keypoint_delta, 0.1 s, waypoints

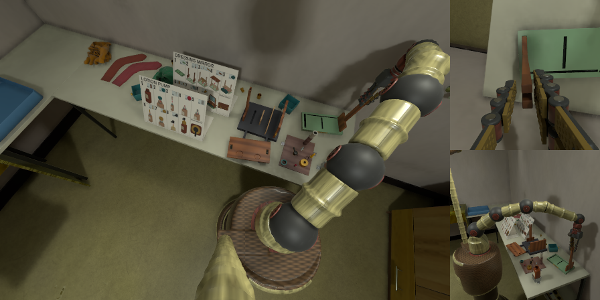R 729 735 584, -1 100 -1, -99 -1 14, 23. Base. Head 2 67. Camera 986, 0 92 39, 100 0 0

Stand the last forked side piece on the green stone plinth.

R491430501500500500500500500 B500499500
